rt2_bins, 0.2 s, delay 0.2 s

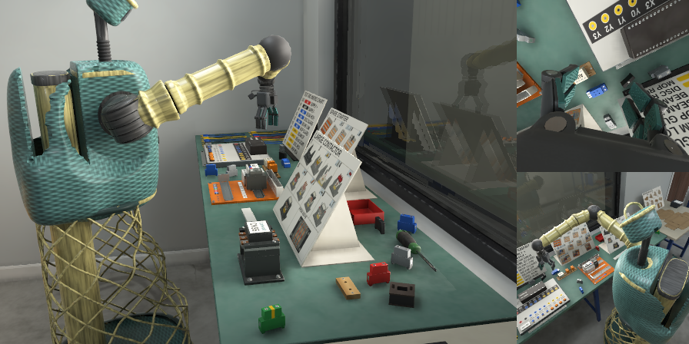R 733 180 182, 0 0 -100, 86 51 0, 84. Base. Camera -170 -1756 565, 39 88 -27, 91 -41 -3

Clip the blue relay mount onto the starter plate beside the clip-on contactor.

0 140 113 115 128 128 155 64 128 128 128
